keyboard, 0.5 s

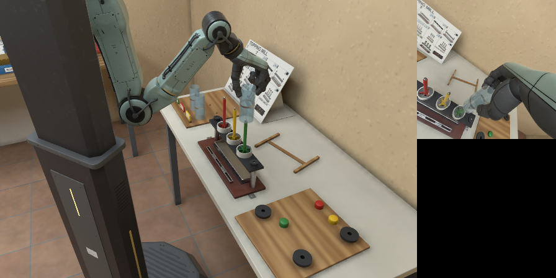R 121 522 1010, 0 100 0, 92 0 39, 43, tips 20 24 149, 32 86 150, 8 86 150, -13 51 68. Base. Camera 898, -1 58 82, 100 2 0

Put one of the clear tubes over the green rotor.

> a1 f87 s1 x15 thumb 1 0 0 index -1 0 0
